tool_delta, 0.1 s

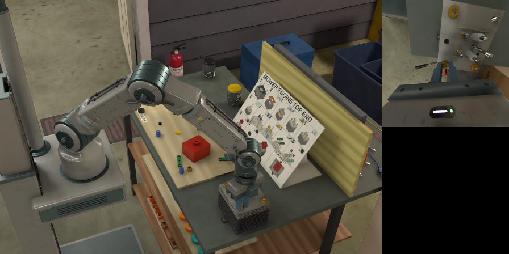R 164 1089 970, 0 100 0, 80 0 60, 16. Base. Camera 1926, 0 62 78, 100 0 0

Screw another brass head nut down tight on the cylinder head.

R500501501500500565484 B500500500
